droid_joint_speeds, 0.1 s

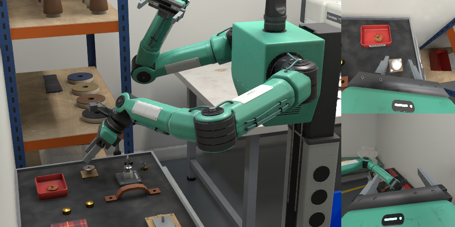R joints 70 20 -20 135 -116 82 10, 448 -31 477, 53 84 -11, 81 -46 36, 110. L joints 85 37 -94 103 -132 63 67, 706 119 71, 64 -13 -76, -19 -98 1, 52. Torso joints 702. Camera 792 1690 817, -20 -91 -37, -98 22 -1

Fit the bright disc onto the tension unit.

[0.00, 0.00, 0.00, -0.01, 0.00, 0.00, 0.00, 0.00, -0.14, 0.00, -0.03, -0.05, -0.15, -0.09, 0.03, 0.52, -0.001]
